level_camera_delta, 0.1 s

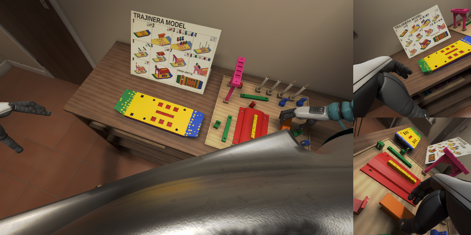R 482 606 278, -2 100 1, -88 -2 47, 45, tips 15 17 124, 21 77 125, 4 77 125. L -415 418 173, 29 96 -8, -27 0 -96, 96, tips 15 12 123, 21 -106 124, 4 -106 125. Base. Head -17 63. Camera 681, 0 89 45, 100 0 0

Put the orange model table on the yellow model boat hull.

R501511500500500500501t500500500i500500500m500500500 L500500500500500500500 B500500500 E501499
